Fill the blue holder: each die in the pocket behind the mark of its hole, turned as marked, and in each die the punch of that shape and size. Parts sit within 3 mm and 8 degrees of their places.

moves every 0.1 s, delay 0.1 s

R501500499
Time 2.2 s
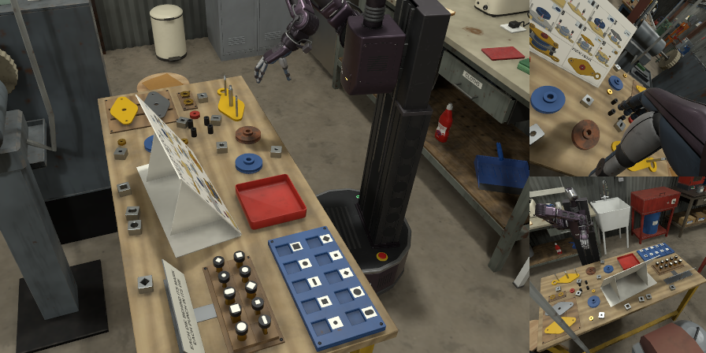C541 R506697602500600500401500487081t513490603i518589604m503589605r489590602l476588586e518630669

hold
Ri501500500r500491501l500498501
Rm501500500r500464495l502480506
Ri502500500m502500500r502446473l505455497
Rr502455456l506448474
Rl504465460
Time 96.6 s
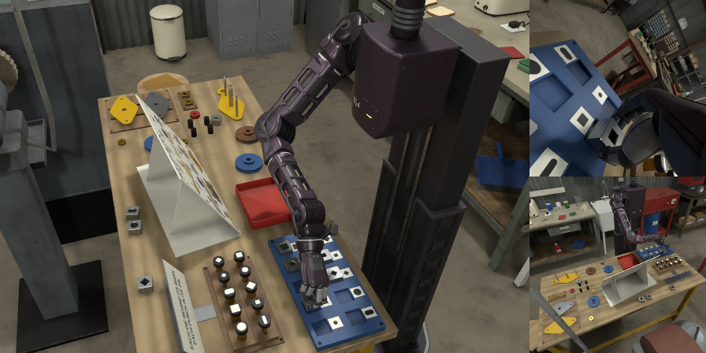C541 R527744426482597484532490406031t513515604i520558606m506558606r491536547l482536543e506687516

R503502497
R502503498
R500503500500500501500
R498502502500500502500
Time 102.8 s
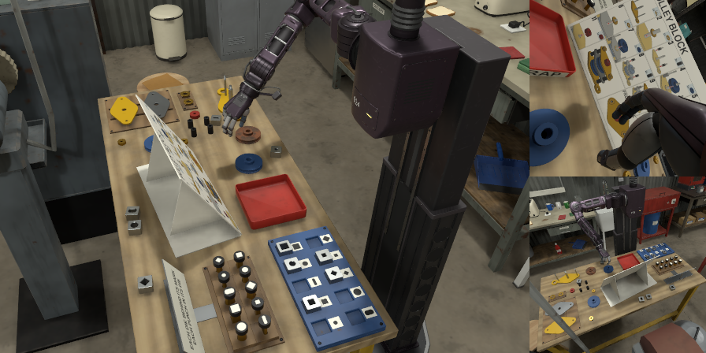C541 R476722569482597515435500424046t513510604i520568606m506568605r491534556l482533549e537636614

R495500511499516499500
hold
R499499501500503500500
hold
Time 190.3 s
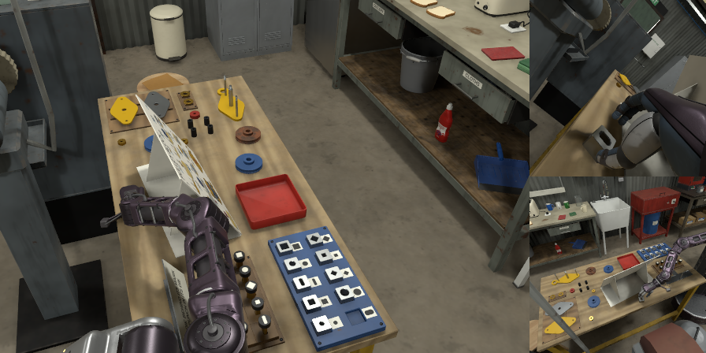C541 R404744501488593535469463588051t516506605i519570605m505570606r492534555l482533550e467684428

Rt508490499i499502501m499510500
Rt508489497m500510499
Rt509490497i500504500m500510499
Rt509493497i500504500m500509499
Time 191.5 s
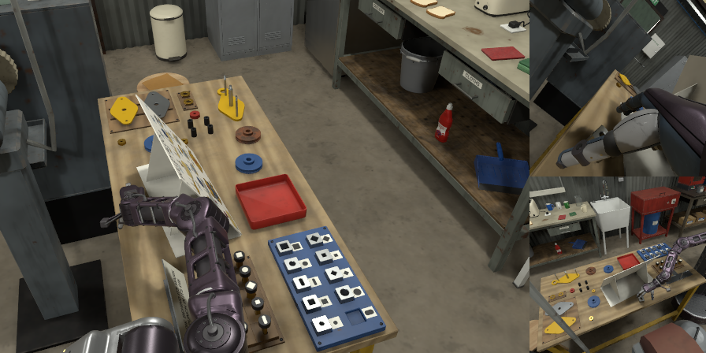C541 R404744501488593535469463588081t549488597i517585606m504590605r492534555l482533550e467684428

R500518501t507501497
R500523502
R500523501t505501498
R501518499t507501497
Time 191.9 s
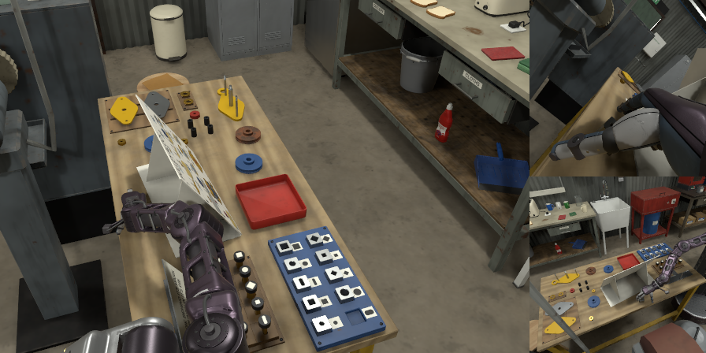C541 R404750502488593535469463588081t557489593i517586605m504590605r492534555l482533550e464688427

R501513495t506502497
R503508491t505502497
R506503485t504501497i501504499
R508501479i502504499
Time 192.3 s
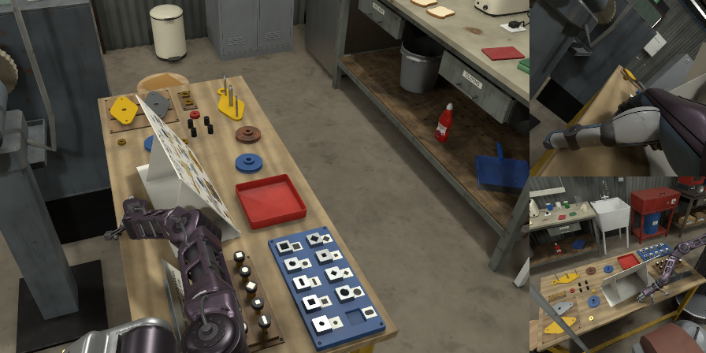C541 R405755500488593535470463588081t568492588i517589604m504590605r492534555l482533550e463691427

R508500477t502499498i502504498e520491504
R507499476t502499498i501501499e517491504
R507499477i500498501
R508499477t503501498i499496502
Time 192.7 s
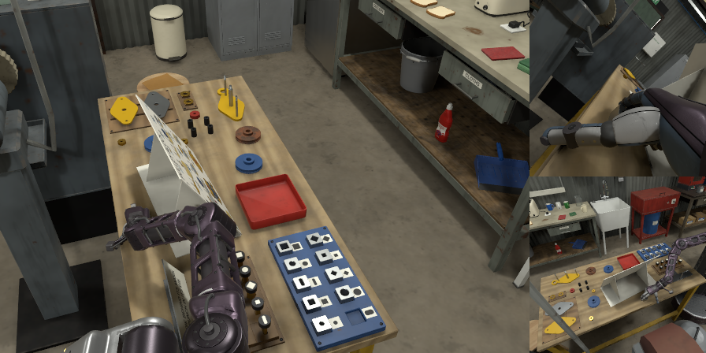C541 R407756492488593535469462588081t571492585i519593602m504590605r492534555l482533550e470688428

R508499479t504501498i498496502
R507499481500500500500t504502497i497496501
R504494487t506502495i497495502
R501485495t508503493
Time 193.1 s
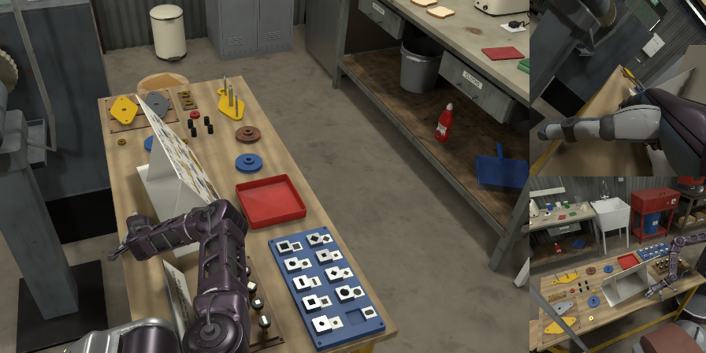C541 R410755484488593536469462587081t575493582i517590604m504590605r492534555l482533550e476687429

R499476500t507503494i500496502
R499473502t507503493i501500500
R499478502t507503493i502502500
Rt507503492
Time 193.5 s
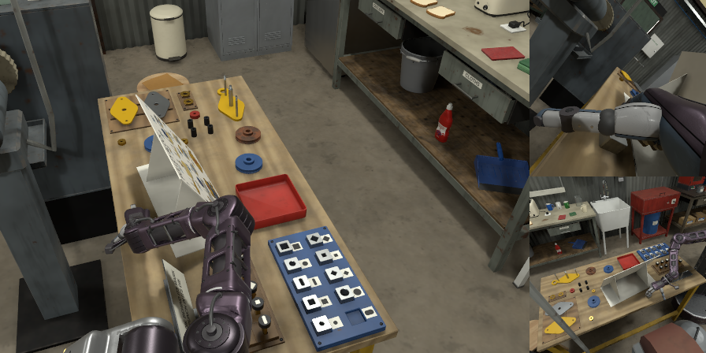C541 R410747484488593536469462587078t584497574i516585605m504590605r492534555l482533550e480684430

R500496500t506503492
R500499499t506504492
Rt505504492
Rt496498506i502494501m502494500
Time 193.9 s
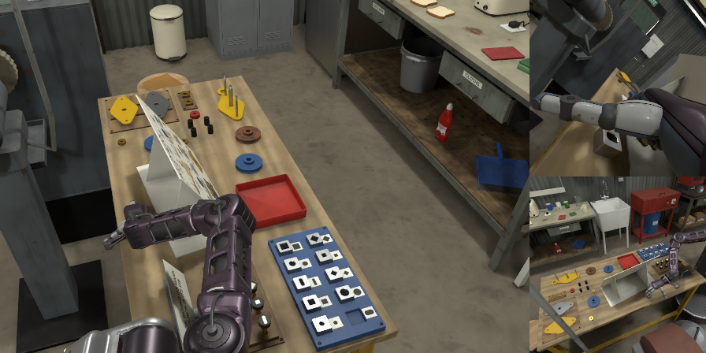C541 R410745485488593535469463588076t592501564i518589604m504590605r492534555l482533550e481683430

R500498500497500499500t472493528i502485501m502488500
R500497501494500498500t445494540
R499495502490500497500t426502533i501489500m500488500
R499495503488500495500i501496500m500488500
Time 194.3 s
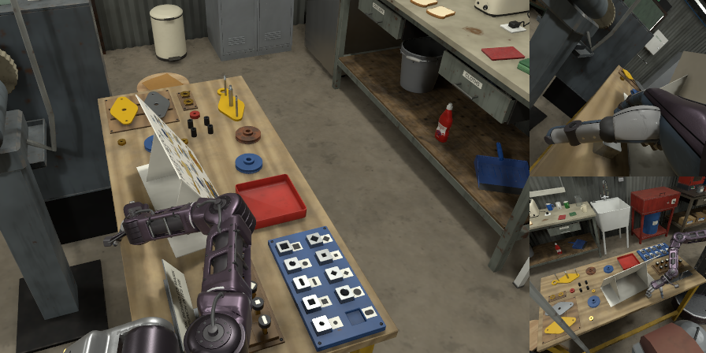C541 R410745485490595530469468589070t557495595i519575605m505579605r492534555l482533550e481683430

R499495504485500495500t469510504i500495500m500494500
R499497505485500495500t490510500i500496500m500495500
R499499504486500495500i499500500m500499500
R499500503489500496500t500504500i500497500m500495499
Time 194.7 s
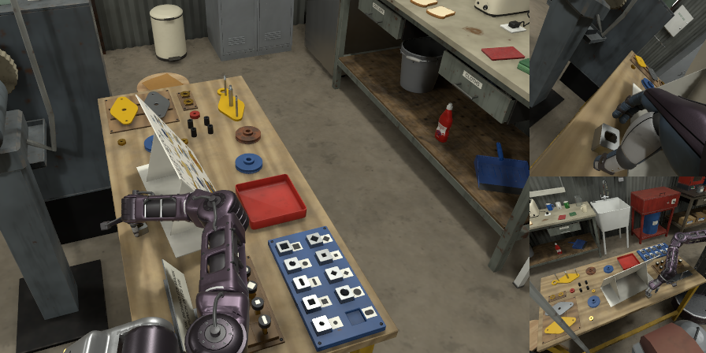C541 R410744487496599511467488594052t513506605i520569605m505570605r492534555l482533550e477681430

R499500502492500497500t500502500i500499500m500498500
R500500501495500499500t500503500
R500500499497500499500t500507500i500497500m500497500l500500499
Rt500502500i501500500m500501500l500501500
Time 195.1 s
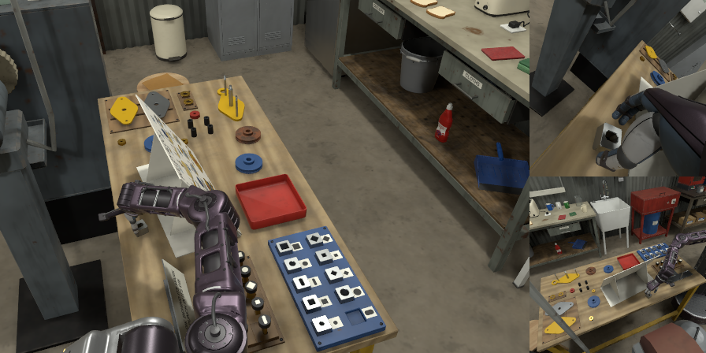C541 R410744487500600501467499594047t513509605i520568605m505568605r492534555l482533550e473680429

Rt500506499i500496499m500497499
Rt500498500i500501500m500502500l500500501
hold
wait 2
R501500500
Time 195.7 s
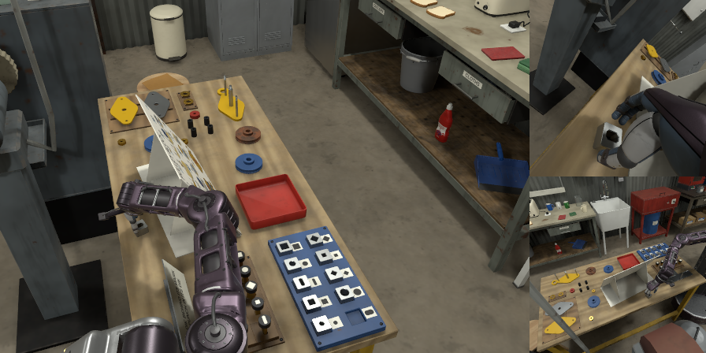C541 R410744487500600500467500594045t513511605i520568605m505568605r492534555l482533551e472680429

hold
hold
hold
R500499499501498498500
R500499499502496496500e496497500
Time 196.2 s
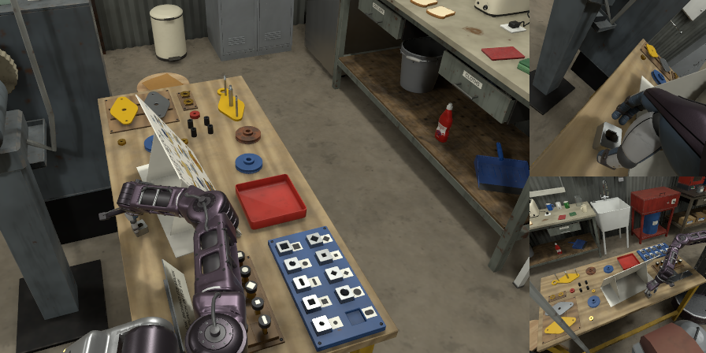C541 R410745487500600500467500594045t513511605i520568605m505568605r492534555l482533551e472681429

R500499499503493493500
R500499499504491491500
R499499499504489490500
R499499499505489489500
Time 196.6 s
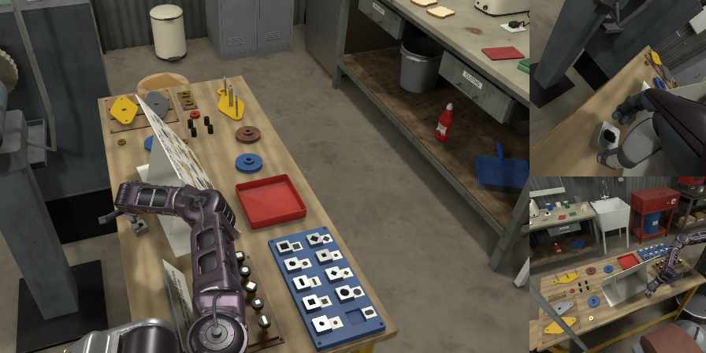C541 R410745488510599505458500591045t513511605i520568605m505568605r492534555l482533551e471680429

R500499499506489490500
R500499499506490491500
R501499499505491492500
R501499500504493494500
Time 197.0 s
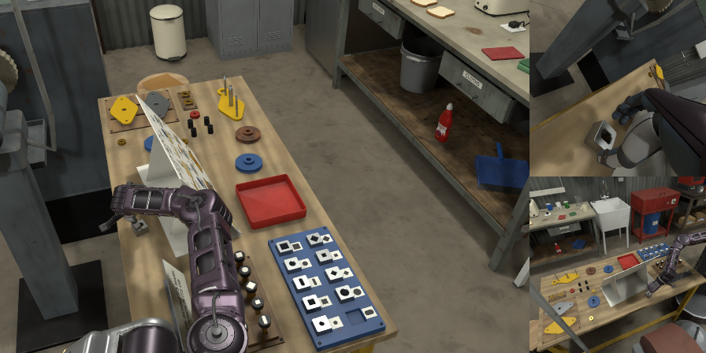C541 R410744488520597514446499584045t513511605i520568605m505568605r492534555l482533551e469679429

R503499503
R504499506
R504499505500500500500
hold
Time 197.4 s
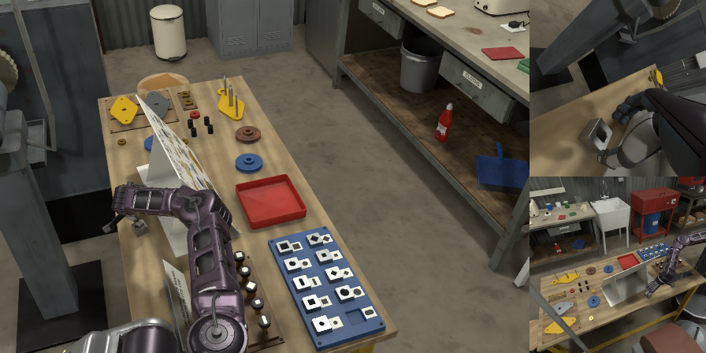C541 R411744490525595518441500581045t513511605i520568605m505568605r492534555l482533551e469680429

hold
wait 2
R499506499500502499500
R498513499500504499500
R498515499
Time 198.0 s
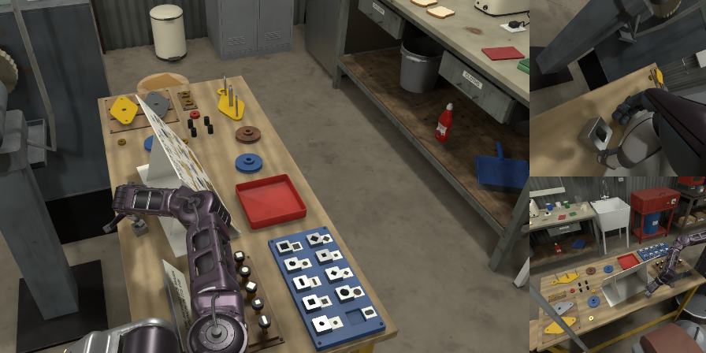C541 R411746491526595518442500581045t513511605i520568605m505568605r492534555l482533551e468680429

R499513499
R501507499
hold
hold
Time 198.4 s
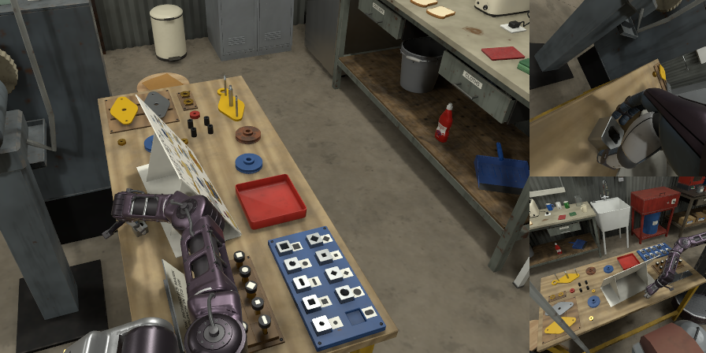C541 R411751491526595517444501583045t513511605i520568605m505568605r492534555l482533551e465683428

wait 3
R500499498
hold
hold
R500498499
hold
R500499499
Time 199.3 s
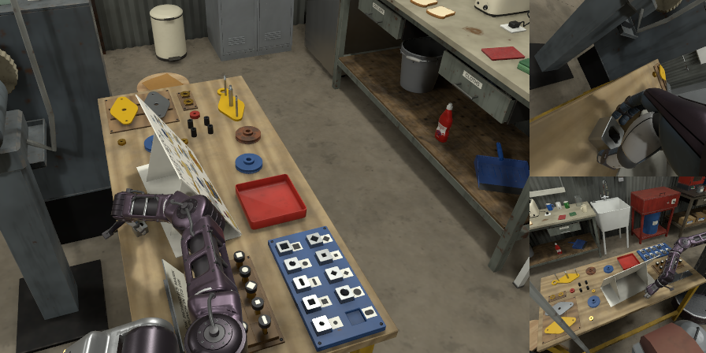C541 R411750491526595517444500583045t513511605i520568605m505568605r492534555l482533551e465683428

Rt500505500i500495500m500495500
hold
Rt500505500i500495500m500495500
Rt500505499i500495500m500495500
Rt500500499i500495500m500495500
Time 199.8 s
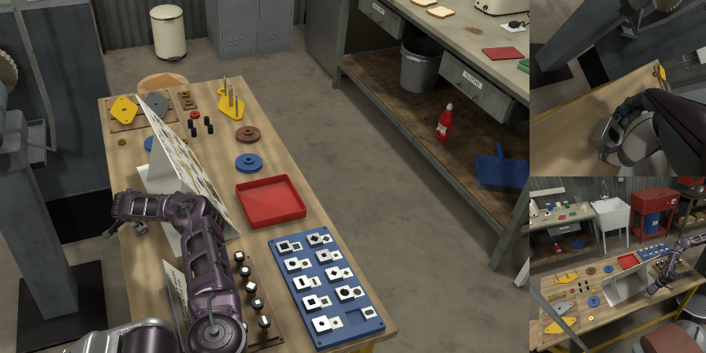C541 R411750491526595517444500583037t513514605i520563605m505563605r492534555l482533551e465683428

Ri500494500m500495500
Rt500507499i500497499m500498499l500500499
Rt501518497i499495498m500496498r500500498l501500498
Rt502527493i499492497m500493497
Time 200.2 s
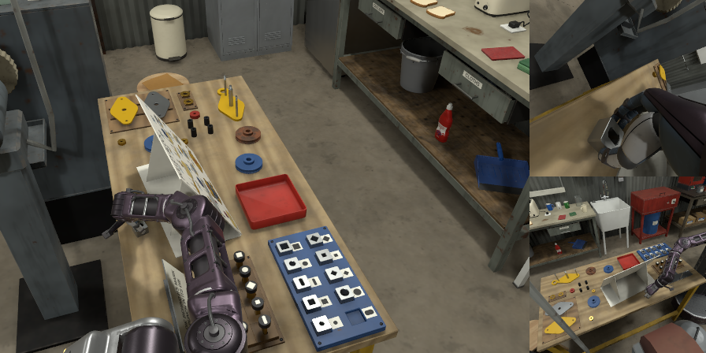C541 R411750491526595517444500583034t513513604i520559606m505559605r492534555l482533550e465683428

Rt502526493i499490498m499490497r500500497l501500498
Ri499487497m499489496l501500498
Rm499488496r500500498
Rr500500498l500500498
Rr500500498l500500498
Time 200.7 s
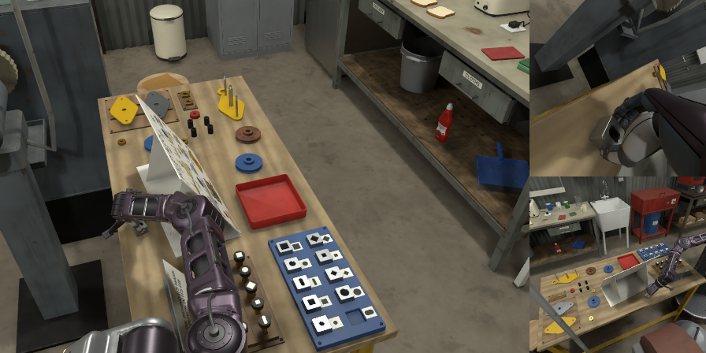C541 R411751491526595517444500583031t513518604i520561605m505561605r492534552l483533548e465683428

R500494498
R500485498r500500498l500500498
R500473496500498500500e510485502
R501462491500496500500
R500459480500494500500r499501498l500501499
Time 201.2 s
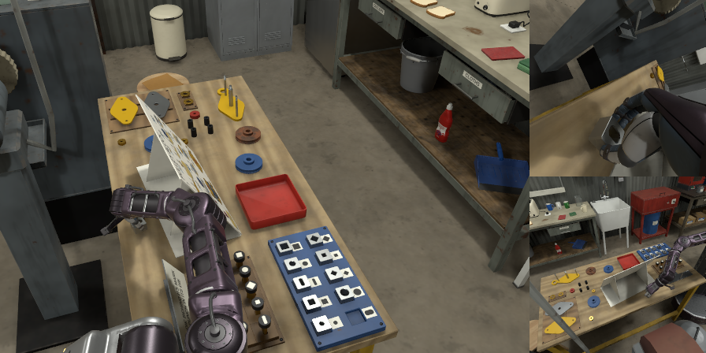C541 R411746490526595518443500582031t513517604i520560605m505561605r492533549l482533545e466680429

R499463467500493500500
R499472455500492500500
R498480446500490500500
R497486441500489500500
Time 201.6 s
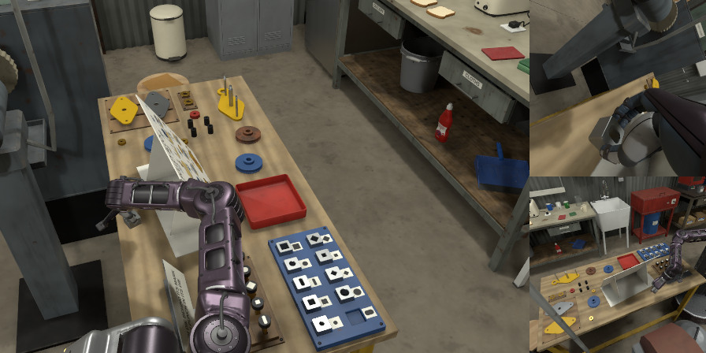C541 R410732479524595520435500576031t513517604i520560605m505561605r491534548l482534544e477674430

R497488439499489500500
R497488440499489500500
R498488439499489499500r500501499l500501499e509497499
R497489441499490499500e503496500
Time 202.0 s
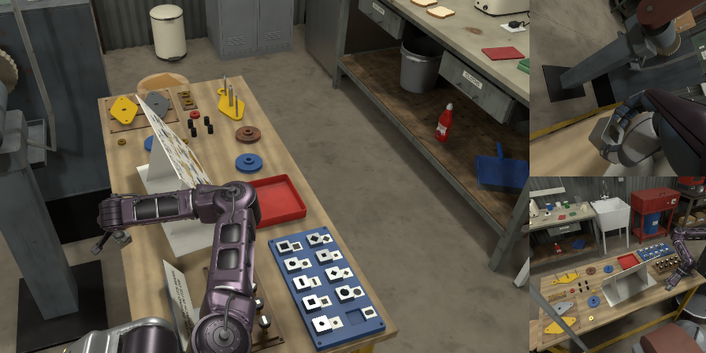C541 R409727457520595524425500566031t513517604i520560605m505561605r491534548l482534544e485674430

R497489442499491500500e497494499
R497491445499492500500
R498491452500493500500
R498493462500495499500
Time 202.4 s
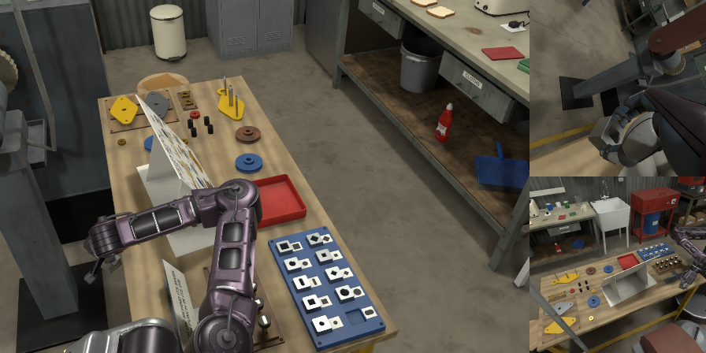C541 R409723435517595526417500556031t513517604i520560605m505561605r491535547l482535543e485672429

R498494471499496499500e491492500
R499496481e493489499
R500498490
R500499496
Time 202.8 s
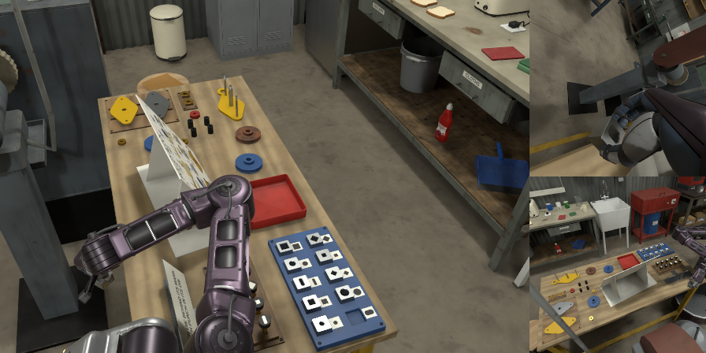C541 R408721423516595527414500551031t513517604i520560605m505561605r491535547l482535543e482669429

hold
hold
B499499498
B497497490
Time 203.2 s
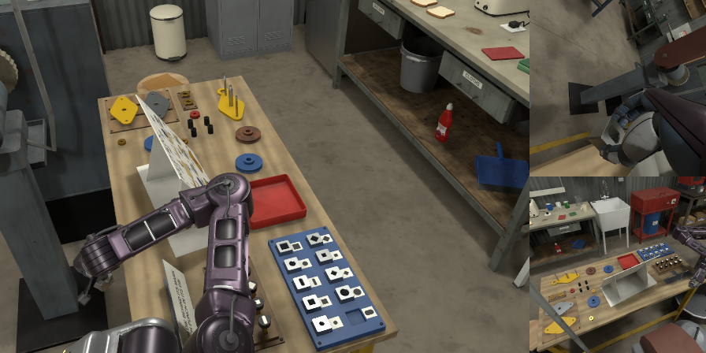C541 R408721422516595526414501551031t513517604i520560605m505561605r491535547l482535543e481669429

B493495480
B489492469
B486490459
B483487449
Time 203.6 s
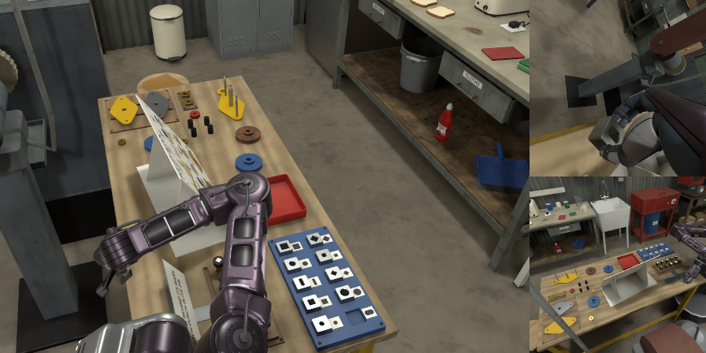C541 R420721429518595525418501557031t513517604i520560605m505561605r491535547l482535543e492669430

B480485441
B477484434
B475483428
B474482424
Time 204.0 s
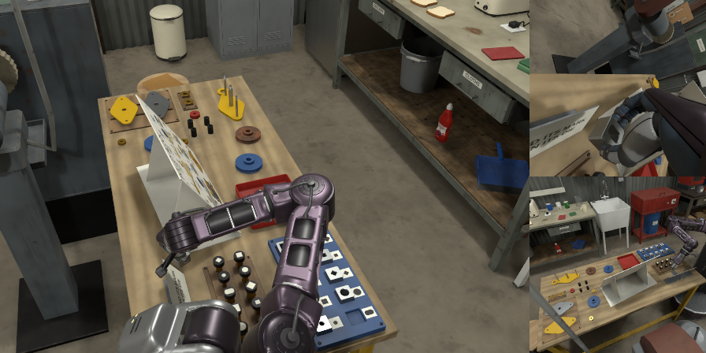C541 R455721441523595521430501571031t513517604i520560605m505561605r491535547l482535543e523669429

B473481422
B472481420
B472481421
B473481422
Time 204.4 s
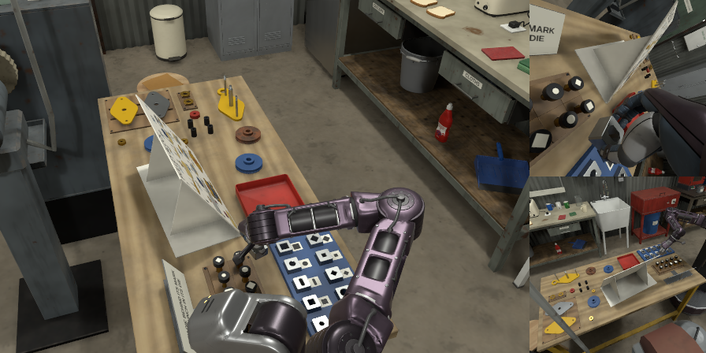C541 R501721446527595515448501586031t513517604i520560605m505561605r491535547l482535543e563669419

B474482426
B476483430
B478485436
B481487444
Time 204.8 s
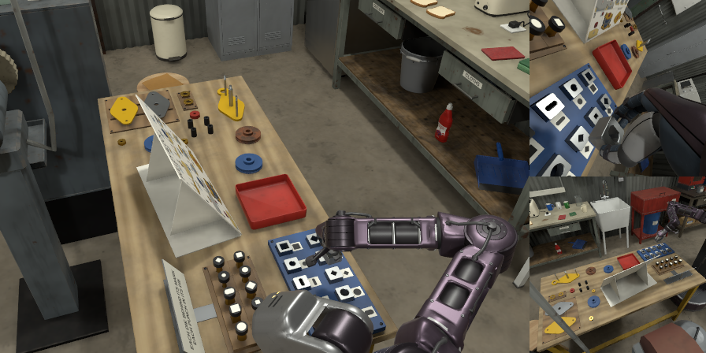C541 R543721441529595509468501595031t513517604i520560605m505561605r491535547l482535543e599669401

B484489454
B488490464
B491493473
B495496484
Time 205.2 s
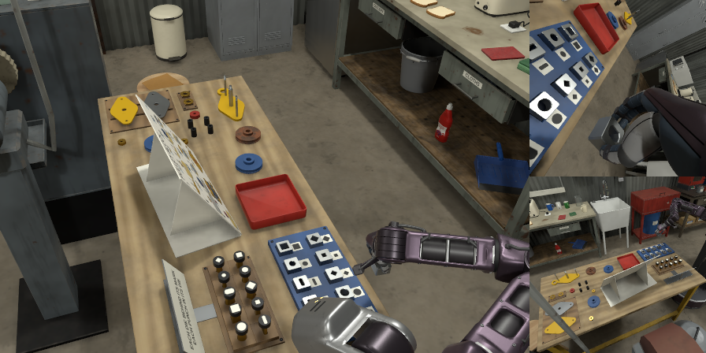C541 R567721433530595505481501598031t513517604i520560605m505561605r491535547l482535543e620669385

hold
hold
hold
hold
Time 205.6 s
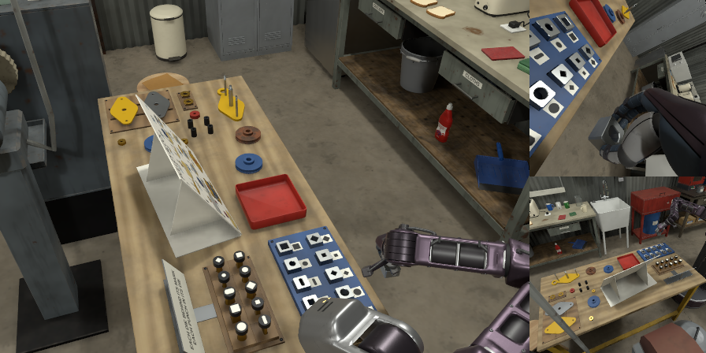C541 R570721432531595505482501598031t513517604i520560605m505561605r491535547l482535543e624669381

hold
hold
hold
R489503500501499501500
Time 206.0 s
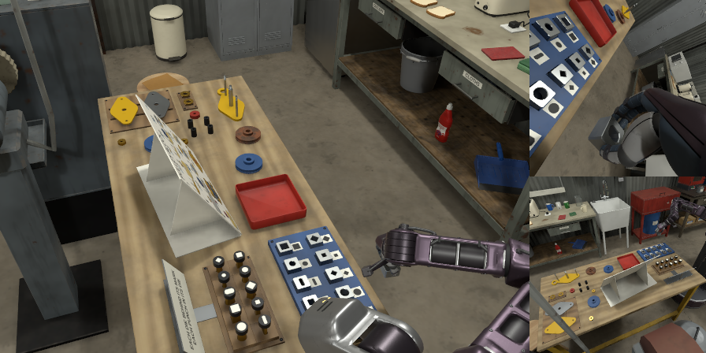C541 R571721432531595505482501598031t513517604i520560605m505561605r491535547l482535543e624669381

R479508500501498501500
R468514497502496502500
R463517493502495504500
R467518485503494504500
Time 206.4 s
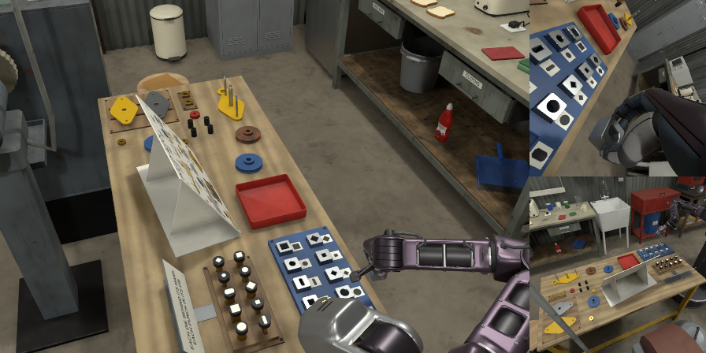C541 R562725432528596508479499598031t513517604i520560605m505561605r491535547l482535543e619668386

R476518477503495504500
R486521470503495504500
R492524468502495505500t501524493i498487496m501489496r500501500e504512498
R496526476502495504500
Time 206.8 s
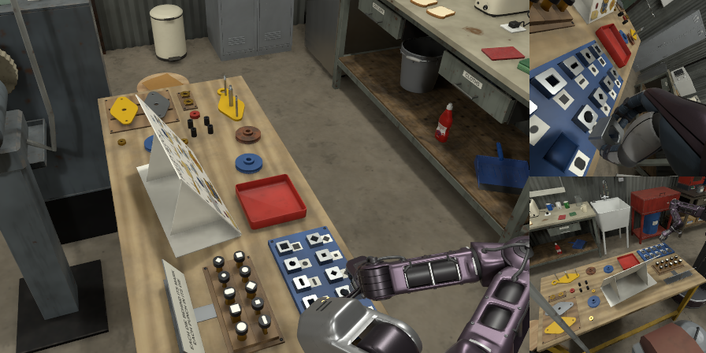C541 R553733423522597513472494596031t513517604i520560605m505560605r491535547l482535543e615671390

R498526486501496503500
R499523494
R499516497500499501500
R499508499
